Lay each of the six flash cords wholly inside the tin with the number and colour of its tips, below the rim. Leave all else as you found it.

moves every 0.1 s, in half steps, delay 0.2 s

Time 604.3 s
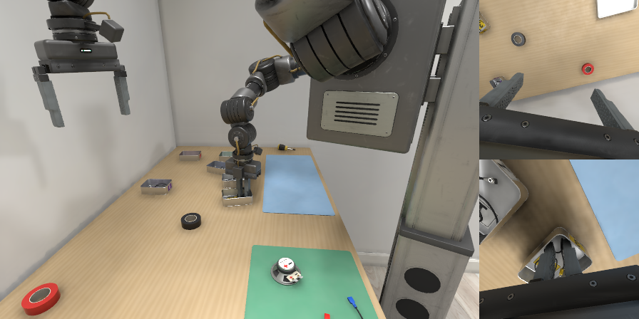C522 R501606436500600500590500457014e523509485 L432521364500600500442500418110e464432313

hold
hold
hold
hold
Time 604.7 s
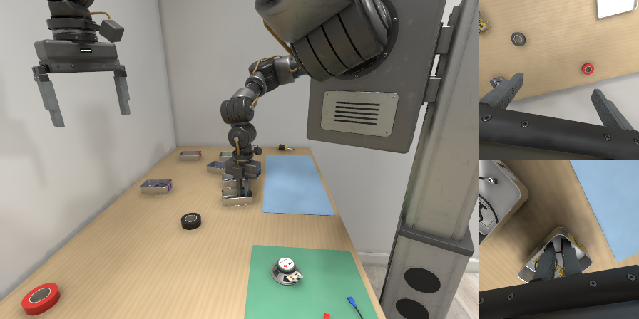C522 R501606436500600500590500457014e523509485 L432521364500600500442500418110e464432313

hold
hold
hold
hold
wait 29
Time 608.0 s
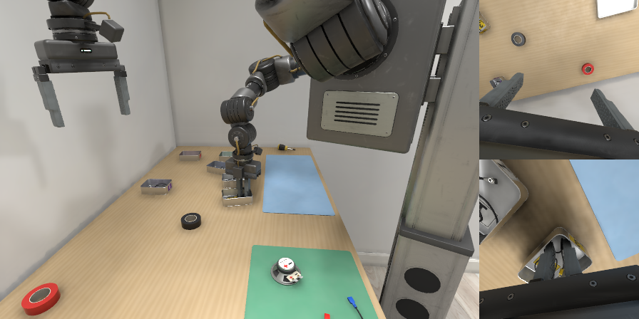C522 R501606436500600500590500457014e523509485 L432521364500600500442500418110e464432313

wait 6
R500486500500492500500
R499468498500480500500
R495448493500462500500
R493434486500442500500
R490428474499420498500e482426475
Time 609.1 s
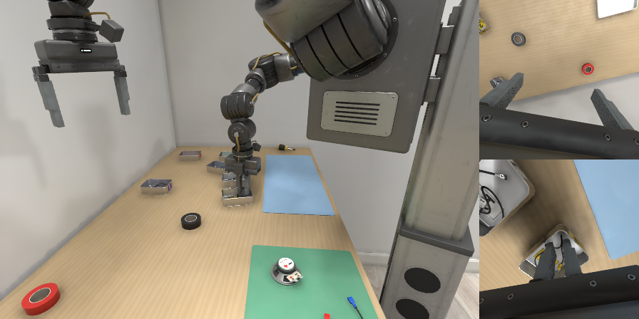C522 R501601436500600500594500466014e522506486 L432521364500600500442500418110e464432313

R487434464501408497500e481426460
R488450468500424500500e486446469
R492466478500446500500e492464479
R494482489500472500500
